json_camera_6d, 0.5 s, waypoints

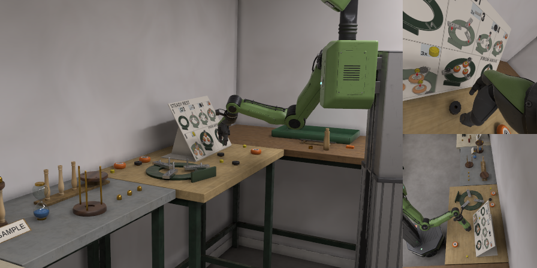R 106 36 2321, -1 98 18, -29 -18 94, 32, tips 15 14 124, 14 79 125, 6 44 74, -10 40 66. Base. Camera 537, 1 -98 -18
{"arm": {"position": [0.106, 0.036, 2.321], "rotation": [-0.958, 0.047, -0.282, -0.286, -0.177, 0.942], "gripper": 0.032, "thumb": [0.015, 0.014, 0.124], "index": [0.014, 0.079, 0.125], "middle": [0.006, 0.044, 0.074], "ring": [-0.010, 0.040, 0.066]}, "base": [0.000, 0.000, 0.000]}

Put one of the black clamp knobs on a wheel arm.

{"arm": {"position": [0.095, 0.094, 2.331], "rotation": [-0.906, 0.073, -0.417, -0.423, -0.165, 0.891], "gripper": 0.032, "thumb": [0.015, 0.014, 0.125], "index": [0.015, 0.079, 0.125], "middle": [0.006, 0.043, 0.074], "ring": [-0.010, 0.039, 0.066]}, "base": [0.000, 0.000, 0.000]}
